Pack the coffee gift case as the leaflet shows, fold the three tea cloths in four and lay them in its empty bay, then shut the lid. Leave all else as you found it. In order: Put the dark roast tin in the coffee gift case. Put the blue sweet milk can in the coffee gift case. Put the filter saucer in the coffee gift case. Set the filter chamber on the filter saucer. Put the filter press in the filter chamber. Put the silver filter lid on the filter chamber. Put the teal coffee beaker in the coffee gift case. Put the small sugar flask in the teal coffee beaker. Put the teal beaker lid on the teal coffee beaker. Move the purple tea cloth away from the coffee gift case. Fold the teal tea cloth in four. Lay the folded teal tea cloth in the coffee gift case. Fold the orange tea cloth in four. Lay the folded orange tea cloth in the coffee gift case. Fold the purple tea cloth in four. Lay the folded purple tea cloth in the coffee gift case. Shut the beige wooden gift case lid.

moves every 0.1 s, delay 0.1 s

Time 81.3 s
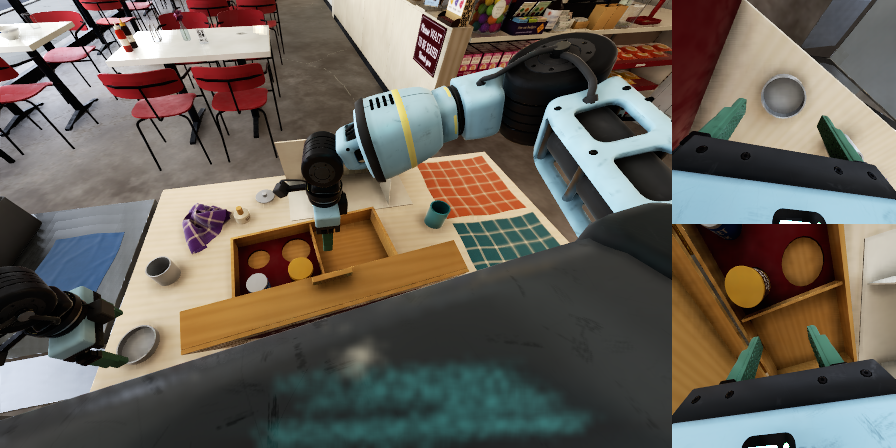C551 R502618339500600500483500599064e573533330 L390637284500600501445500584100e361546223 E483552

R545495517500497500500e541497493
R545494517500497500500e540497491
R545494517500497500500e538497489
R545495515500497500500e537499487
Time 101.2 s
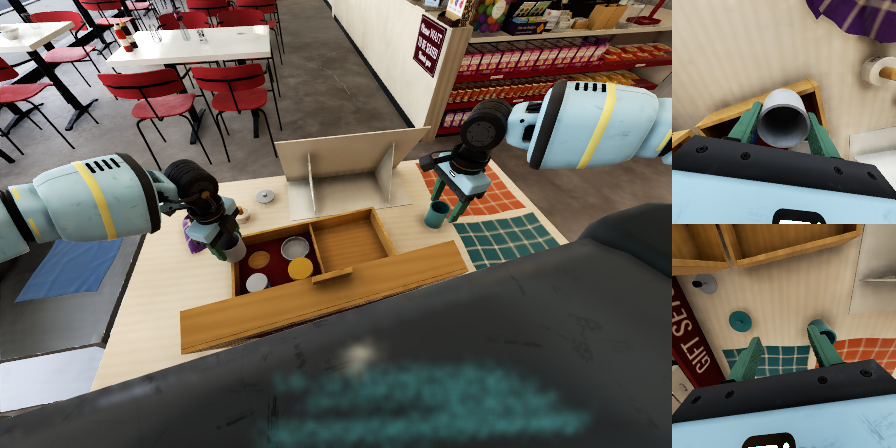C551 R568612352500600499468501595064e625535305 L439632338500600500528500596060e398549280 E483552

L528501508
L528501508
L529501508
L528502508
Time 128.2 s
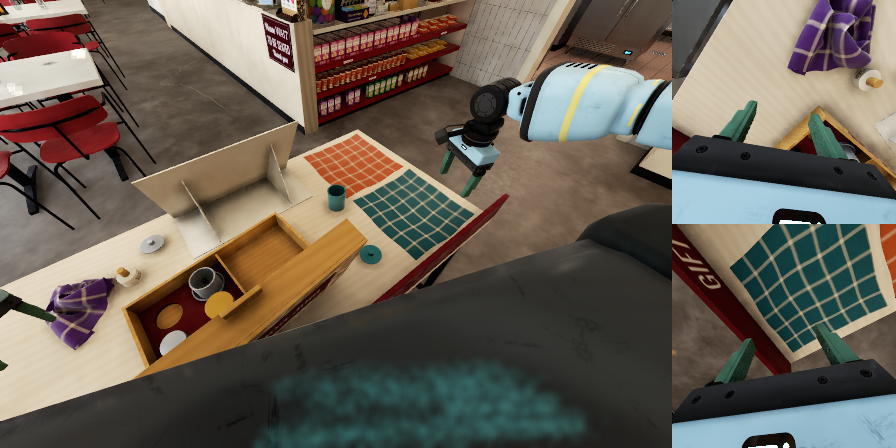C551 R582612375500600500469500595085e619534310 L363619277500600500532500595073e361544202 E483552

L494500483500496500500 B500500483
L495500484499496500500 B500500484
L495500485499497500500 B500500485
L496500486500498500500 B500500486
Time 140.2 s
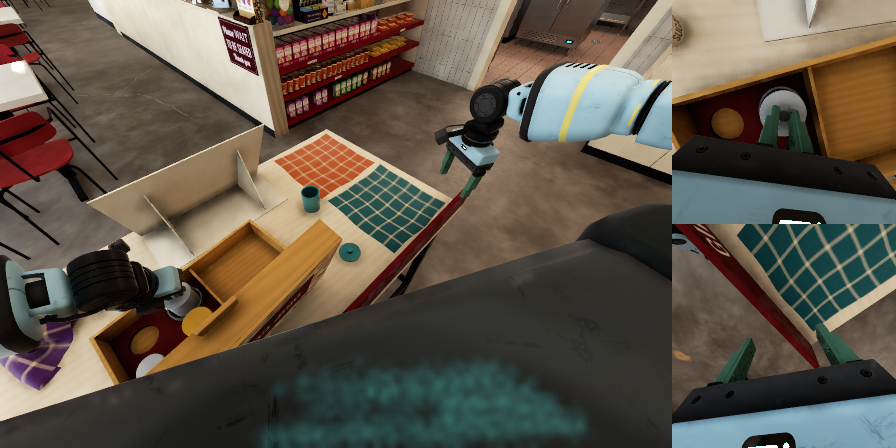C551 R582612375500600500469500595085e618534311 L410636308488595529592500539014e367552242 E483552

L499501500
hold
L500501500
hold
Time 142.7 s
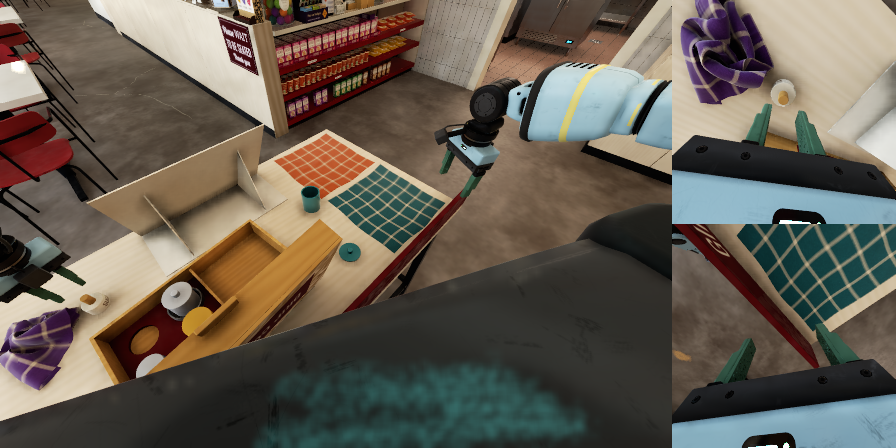C551 R582612375500600500469500595085e618534311 L353632308500600500546500589034e365550237 E483552

hold
hold
hold
L500502500
L500506500
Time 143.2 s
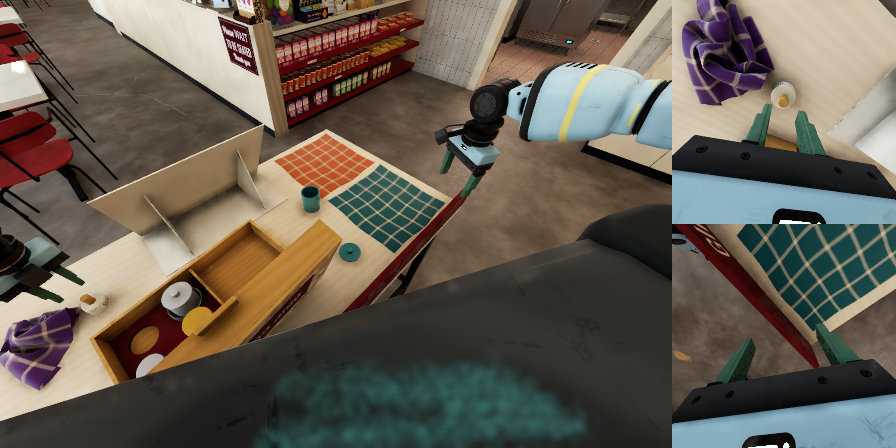C551 R582612375500600500469500595085e618534311 L353632308500600500545500589034e365550237 E483552

L500510500
L500513500
L500515500
L500515500e502504506
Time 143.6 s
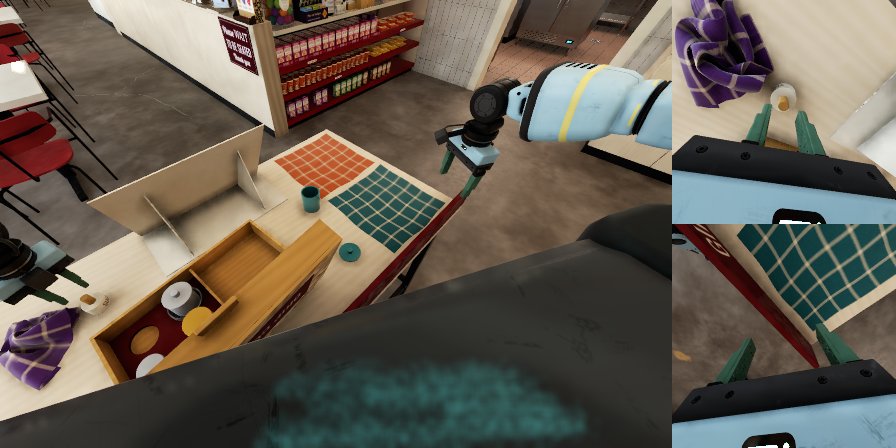C551 R582612375500600500469500595085e618534311 L353637308500600500545500589034e366552238 E483552

L500515500
L500513500
L500511499
L500507500
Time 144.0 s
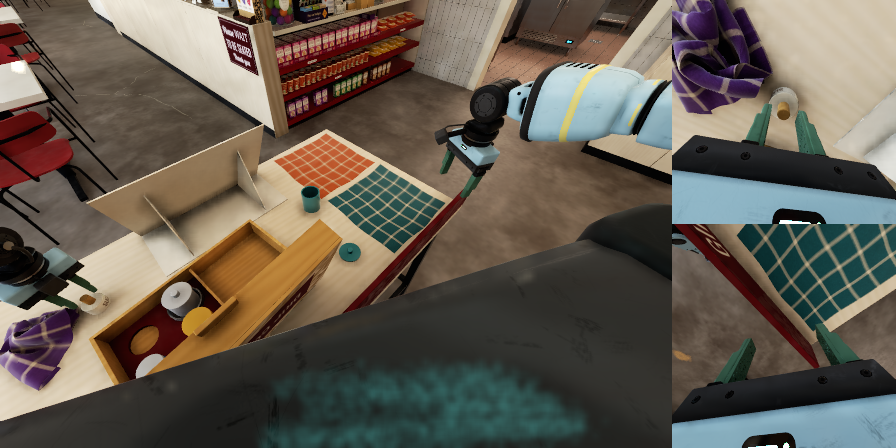C551 R582612375500600500469500595085e618534311 L353643307500600500545500589034e366554240 E483552

L500504500
hold
hold
L500500500500500500466
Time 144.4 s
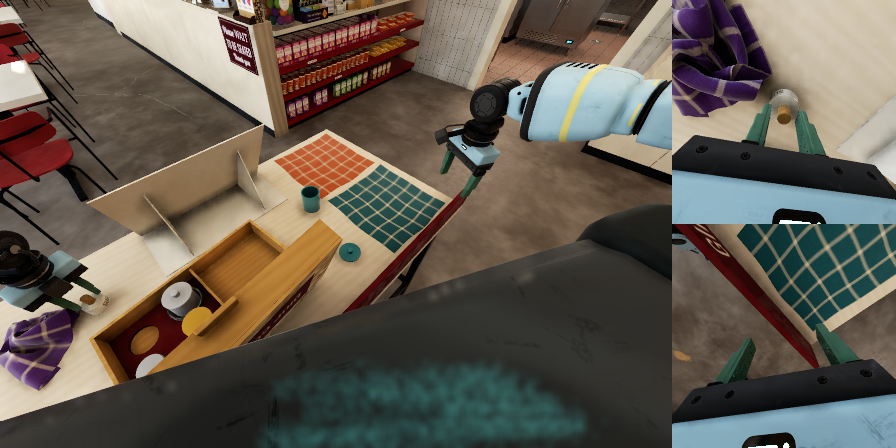C551 R582612375500600500469500595085e618534311 L353645307500600500545500589034e367555240 E483552

hold
hold
hold
hold
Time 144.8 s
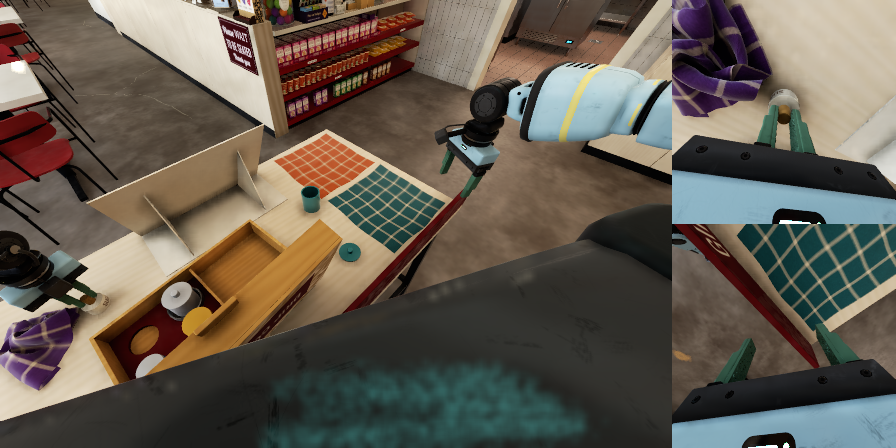C551 R582612375500600500469500595085e618534311 L353645307500600500545500589017e367555240 E483552

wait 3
L500497500
L500493500
L500489500
L500487499
L500483499
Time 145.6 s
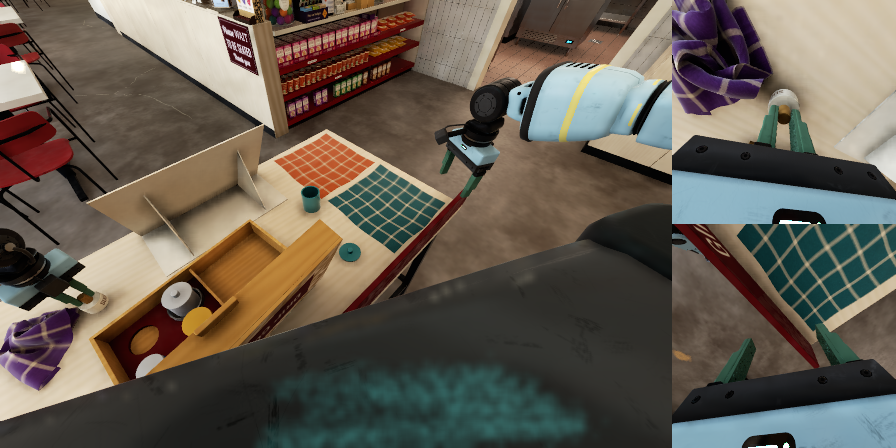C551 R582612375500600500469500595085e618534311 L353641307500600500545500589017e366553239 E483552

L500479497
L501479492
L501480486500498500500
L502486479500496500500
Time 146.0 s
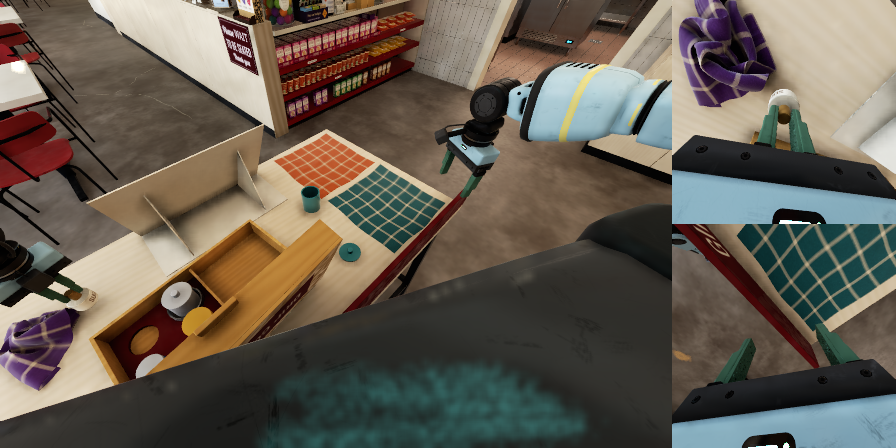C551 R582612375500600500469500595085e618534311 L353633305500600500545500589017e364549233 E483552

L503493473500494500500
L503497471500494499500
L502497471500494499500
L503497471499493500500
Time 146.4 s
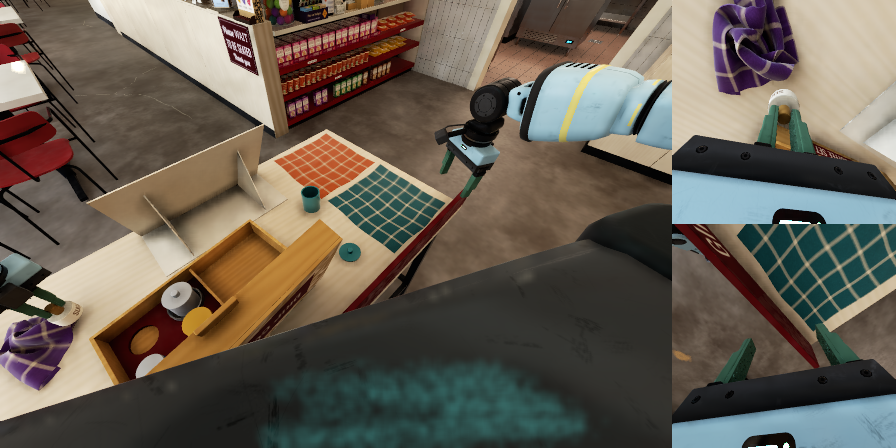C551 R582612375500600500469500595085e618534311 L354629293500600500537499593017e361547220 E483552

L503498471499493500500
L504498471500494500500
L503499470500494500500
L504499470500493500500
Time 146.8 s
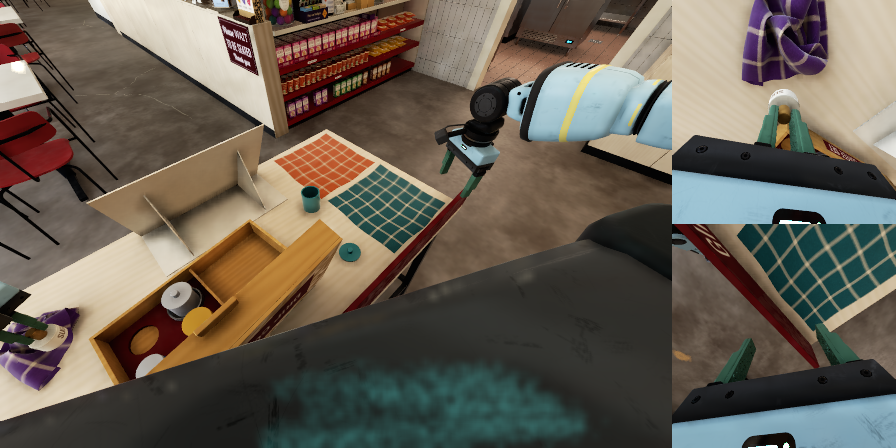C551 R582612375500600500469500595085e618534311 L356628281500600500528500596017e360546207 E483552

L504500471500493500500
L504500472500494500500
L504500471500494500500
L504500471500493499500
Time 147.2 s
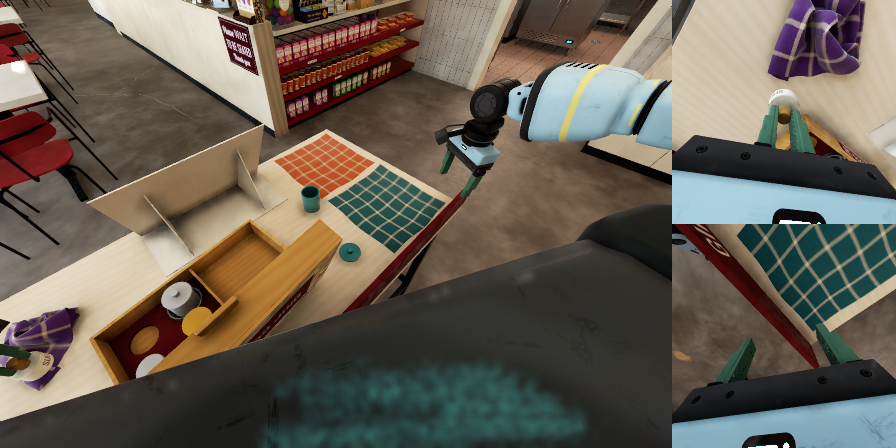C551 R582612375500600500469500595085e618534311 L358628268500600500518500598017e362546194 E483552

L504500472500493499500
L503500475499495500500
L503500479499496500500
L503500483500496500500e506502482
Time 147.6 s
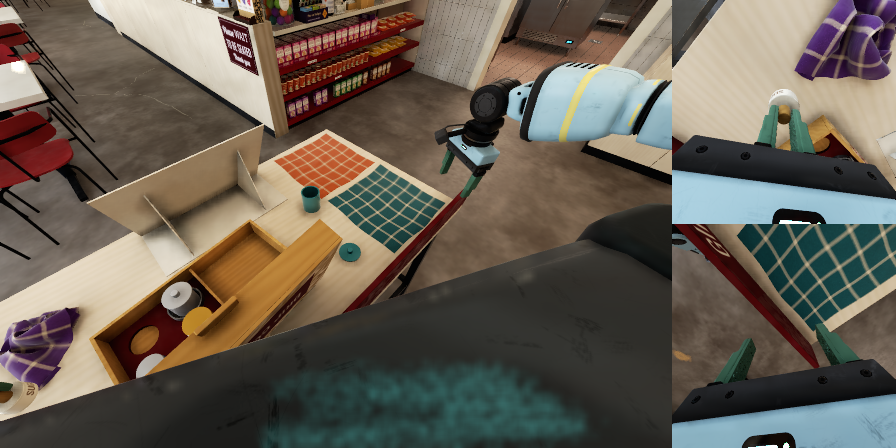C551 R582612375500600500469500595085e618534311 L359628256500600500509500600017e365545184 E483552

L502500485500496500500e505502484
L501500489500497500500e504502489
L500498493
L501502495
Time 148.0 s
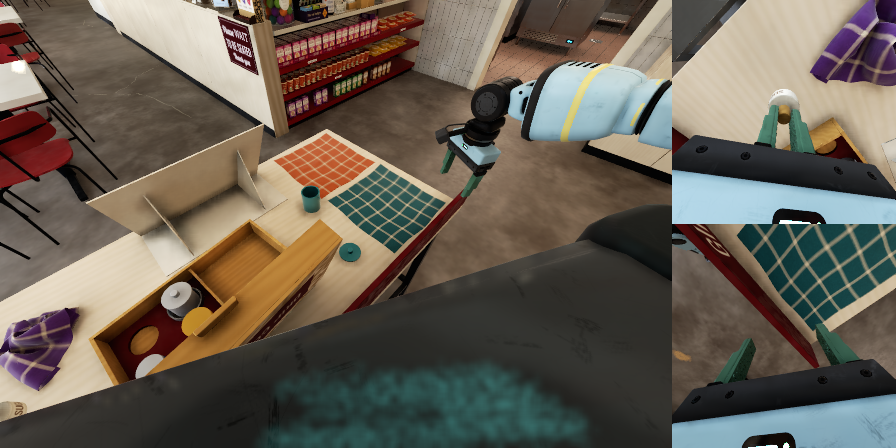C551 R582612375500600500469500595085e618534311 L360628251500600500504500600017e367546179 E483552

hold
hold
hold
hold
L500500501
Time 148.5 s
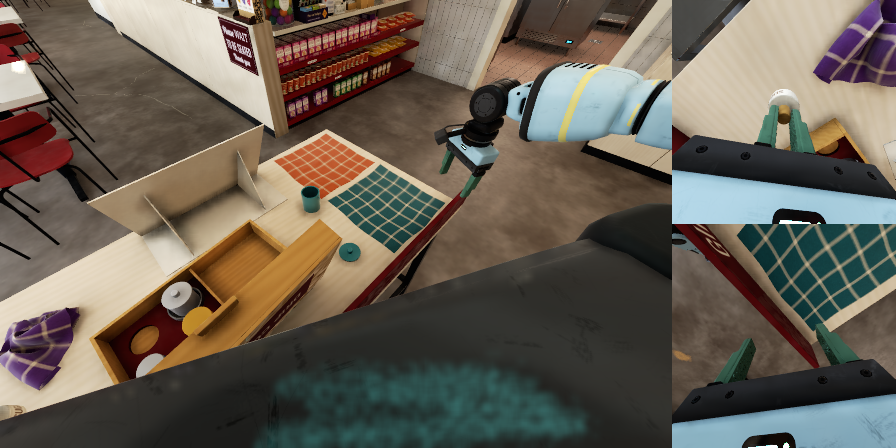C551 R582612375500600500469500595085e618534311 L360628250500600500504500600017e367546178 E483552

L500500502 B500500502
L501500504 B500500504
L501500505500501500500 B500500505
L501500507500502500500 B500500506
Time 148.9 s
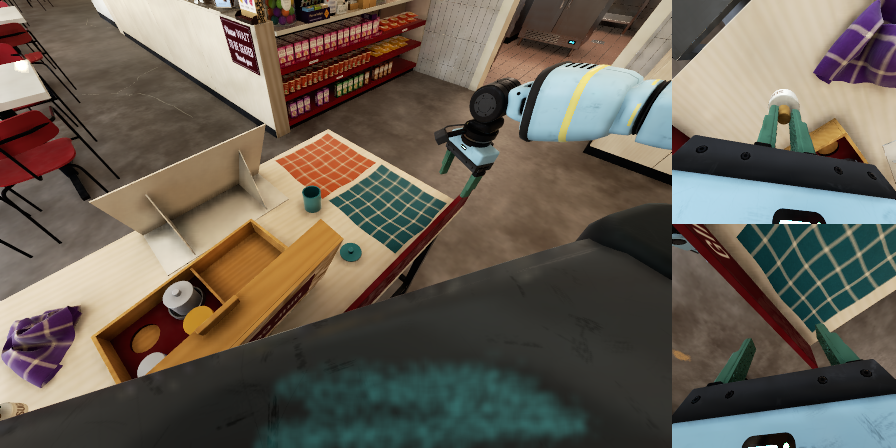C551 R582612375500600500469500595085e618534311 L360628251500600500504500600017e366546180 E483552

L502500508500502500500 B500500508
L502500509500502500500 B500500509
L502500510500502500500 B500500510
L502500512500502500500 B500500512
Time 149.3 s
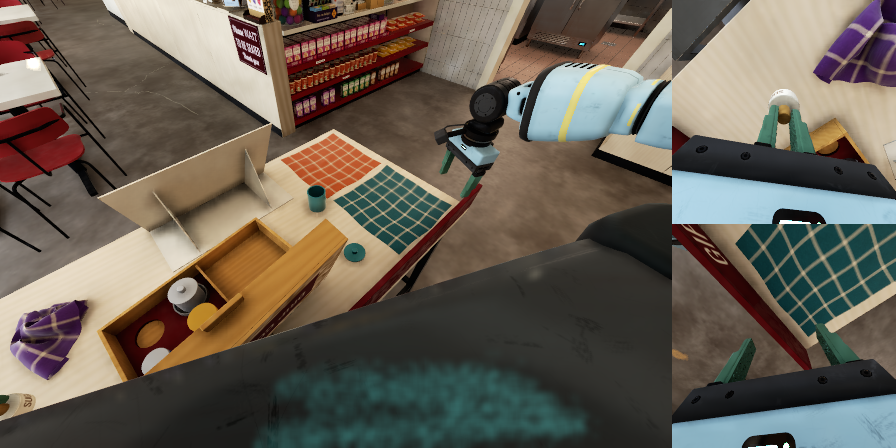C551 R582612375500600500469500595085e618534311 L361628255500600500508500600017e365546184 E483552

L503499513500502500500 B500500513
L504499515500503500500 B500500514
L504500516500503500500 B500500515
L504500517500503500500 B500500517
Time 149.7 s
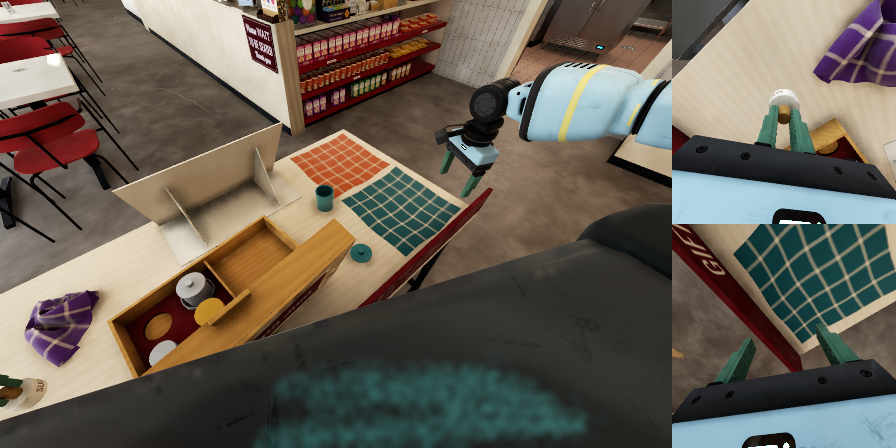C551 R582612375500600500469500595085e618534311 L363628262500600500511500599017e363546190 E483552

L504499517500504500500 B500500518
L505499518500504500500 B500500518
L506500519501504500500 B500500519
L507500520501504500500 B500500520
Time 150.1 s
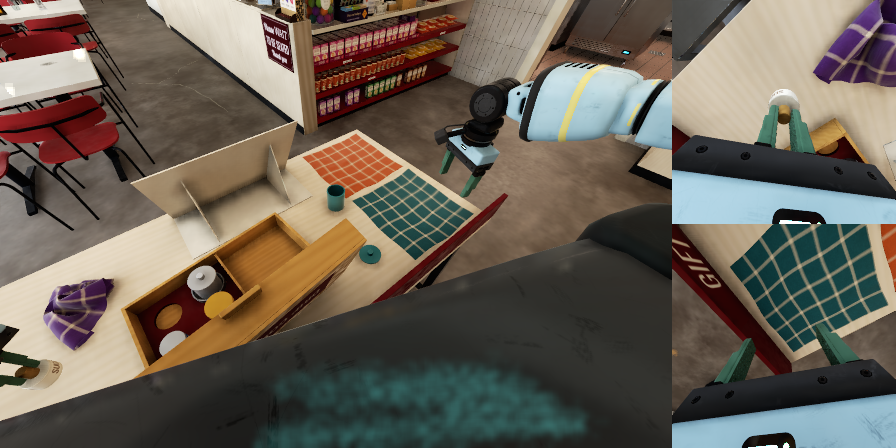C551 R582612375500600500469500595085e618534311 L365628270500600500517500598017e361546198 E483552

L507500520500504500500 B500500521
L508500521500504500500 B500500522
L508500522500504500500 B500500523
L509499522500505500500 B500500523
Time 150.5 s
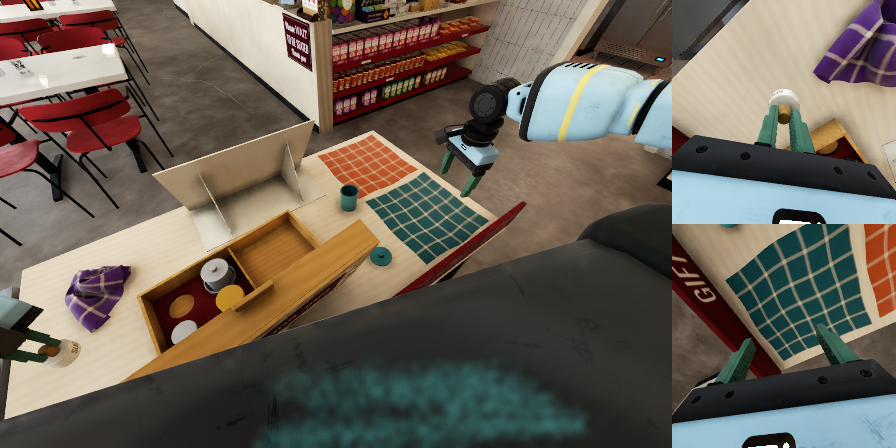C551 R582612375500600500469500595085e619534310 L369628280500600500524500597017e360546208 E483552

L509499522500505500500 B500500523
L510500522500505500500e500497524 B500500523
L510500522500505500500 B500500524
L510499523500505500500 B500500525
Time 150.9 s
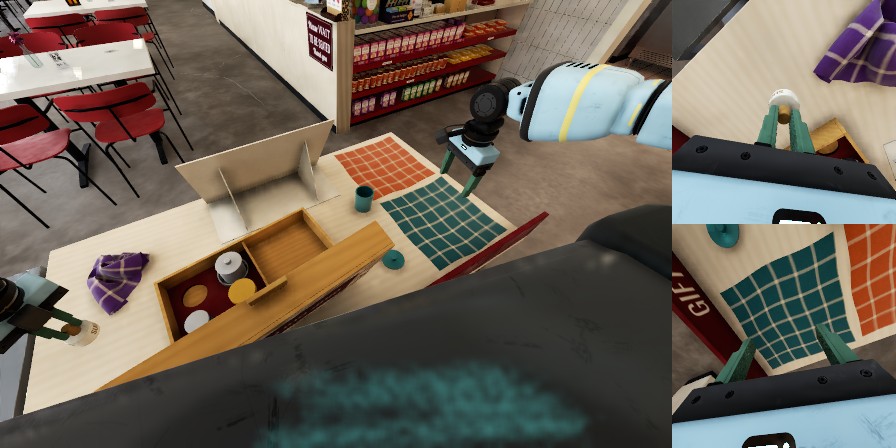C551 R582612374500600499469501595085e618534310 L372628288500600500531500595017e361545217 E483552

L512499523500505500500 B500500525
L512501522500505500500 B500500524
L512500522501504500500 B500500524
L513499522501504500500 B500500524
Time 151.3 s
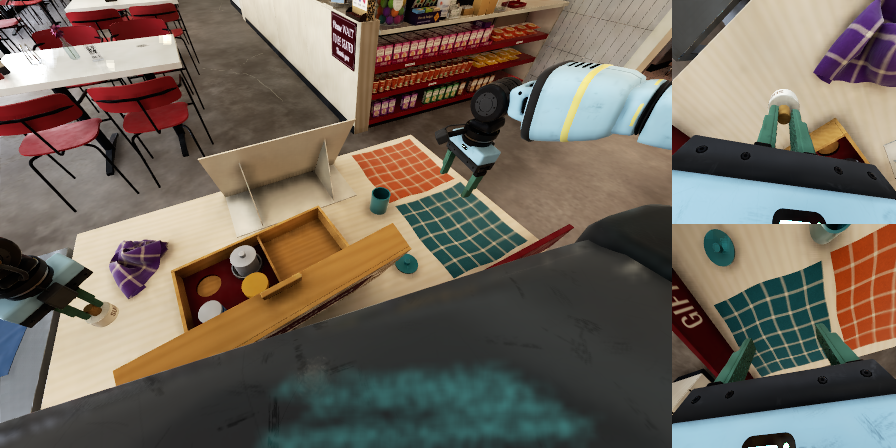C551 R582612374500600500469500595085e618534310 L378628298500600500538500593017e362546227 E483552

L513499521500505500500 B500500524
L513500520500505500500 B500500524
L513500520500505500500 B500500524
L514500519500505500500 B500500523
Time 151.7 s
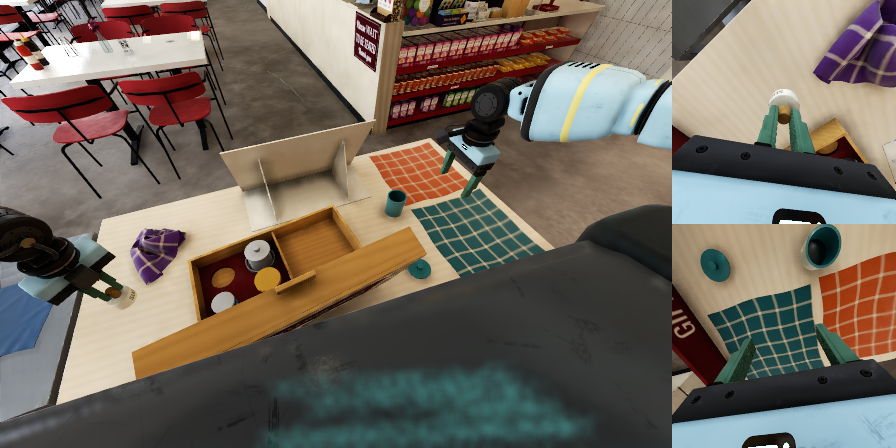C551 R582612374500600500469500595085e618534310 L383628307500600500544500590017e365546237 E483552

L514500519500504500500 B500500522
L513500518500504500500 B500500522
L513499517500504500500 B500500521
L513499516500504500500 B500500520
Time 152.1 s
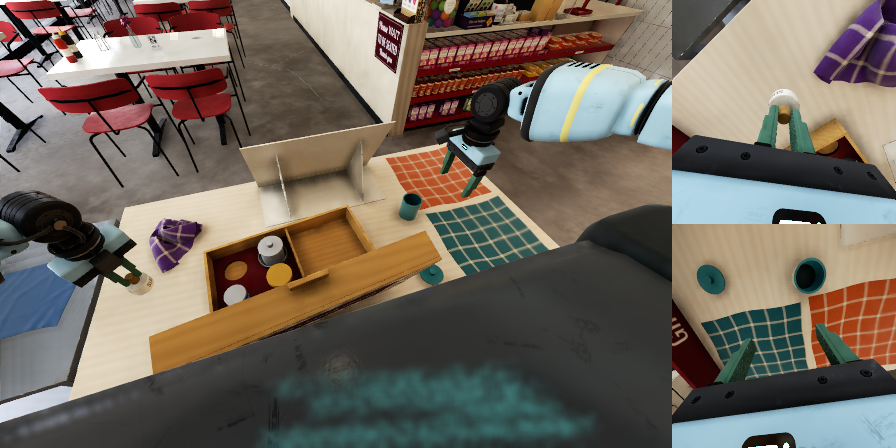C551 R582612374500600500469500595085e618534310 L389628315500600500550500587017e368547245 E483552

L513500516500504500500 B500500520
L512500515500504500500 B500500519
L512500514500504500500 B500500518
L511500513501503500500 B500500517
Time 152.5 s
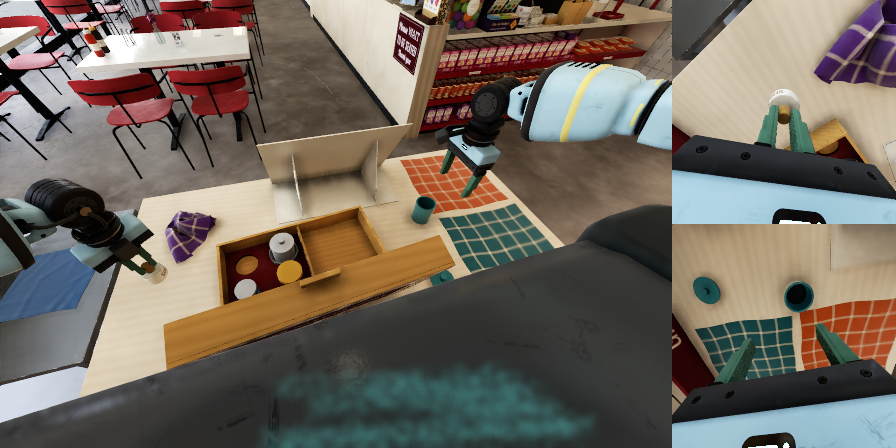C551 R582612374500600500469500595085e618534310 L395628321500600500555500583017e372548252 E483552

L510500511501503500500e508497512 B500500516
L510499510500503500500e509497512 B500500514
L510499510500503501500 B500500513
L509501508 B500500512
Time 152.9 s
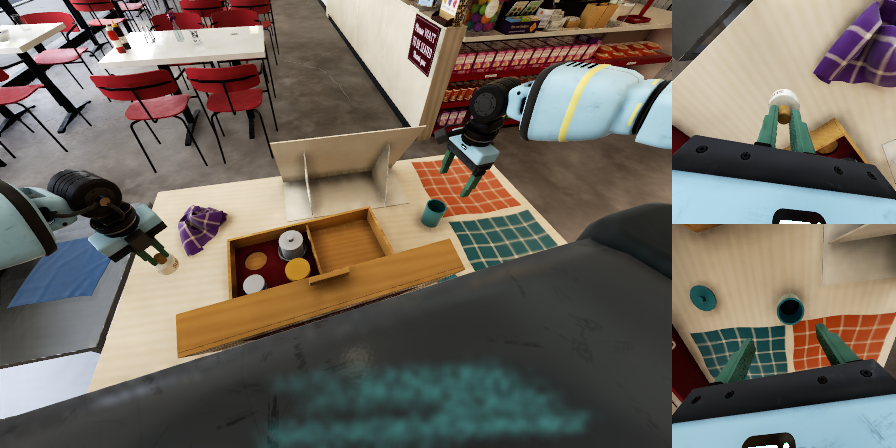C551 R582612375500600500469500595085e618534311 L399628327500600500559500581017e375548258 E483552

L507501508500502500500 B500500511
L506499507 B500500509
L506500506500502500500 B500500508
L505499505 B500500507
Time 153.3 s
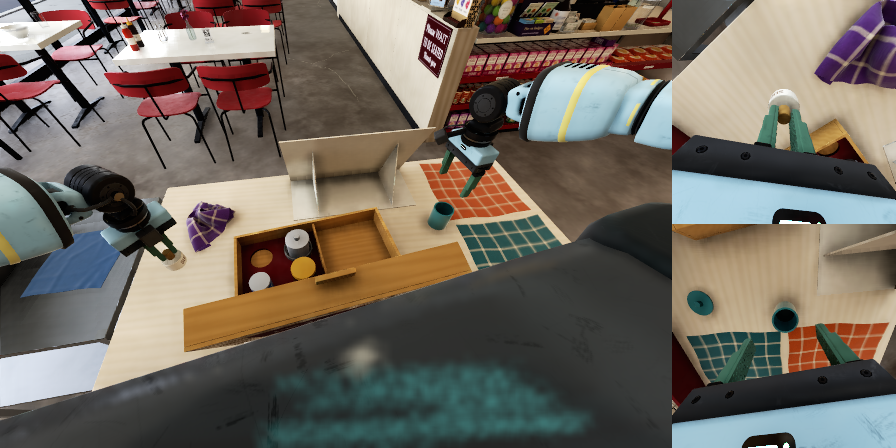C551 R582612375500600500469500595085e618534311 L402628330500600500561500579017e378548262 E483552

L504499504500501500500 B500500505
L503499503 B500500504
L502500501
hold
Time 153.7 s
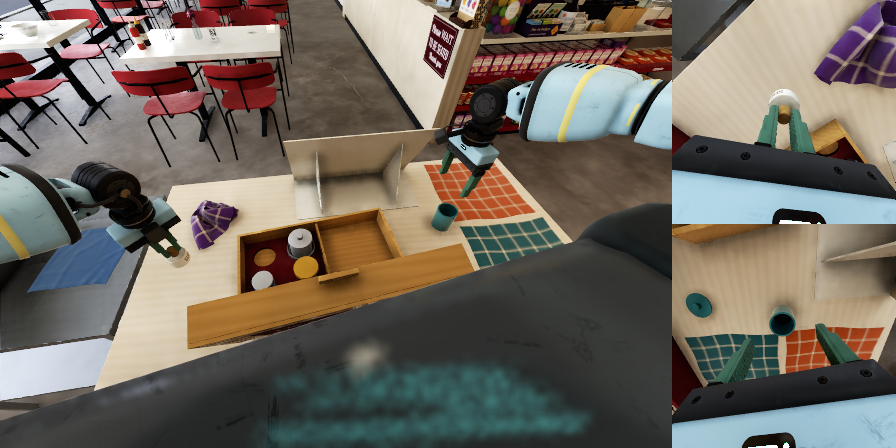C551 R582612375500600500469500595085e618534311 L403628331500600500562500579017e379548262 E483552

L500500500
hold
hold
R502506500500502500500
R504512499500504500500
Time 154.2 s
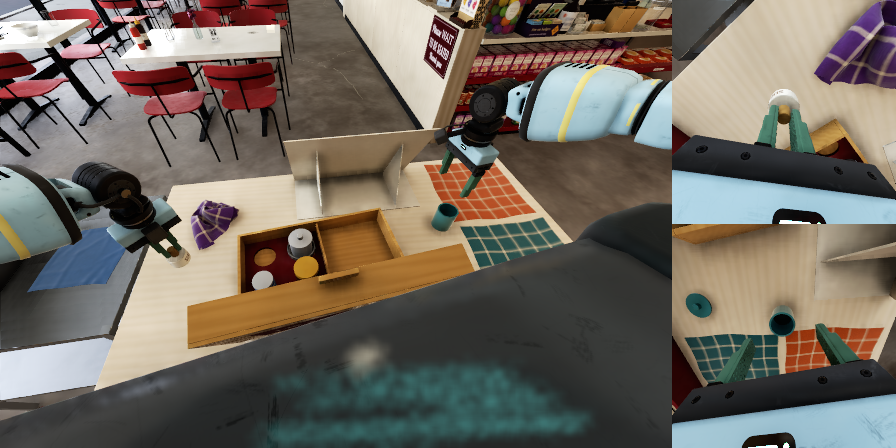C551 R582613375500600500470500595085e618535311 L403628331500600500562500579017e379548263 E483552

R507519499500505500500
R509524499500506500500e503514499
R510526499500508500500
R510525499500508500500
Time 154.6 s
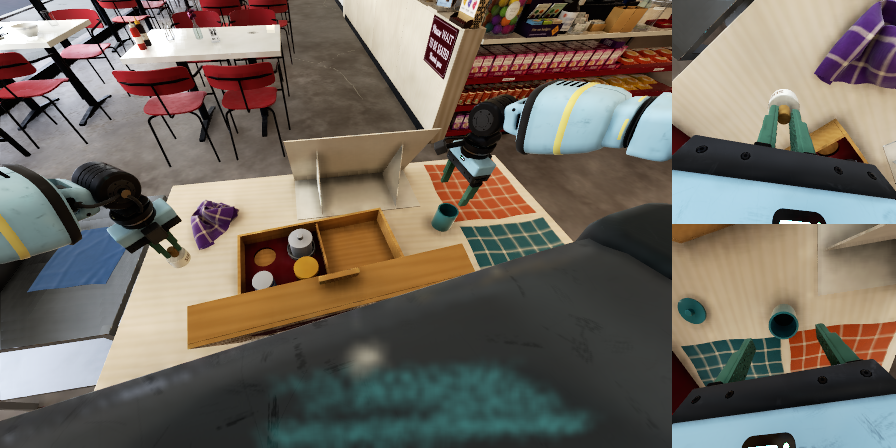C551 R586623374500600499479501598085e619540311 L403628331500600500562500579017e379548262 E483552

R507519499501506500500
R505515499500504500500
R503508500500502500500
hold
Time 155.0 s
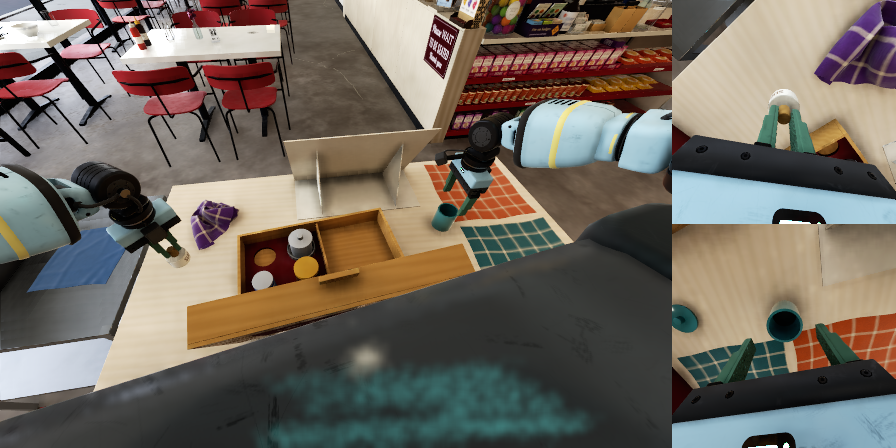C551 R588629374500600500486500599085e619542311 L403628331500600500562500579017e379548262 E483552

hold
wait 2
R500504500
R499508500
R499513500
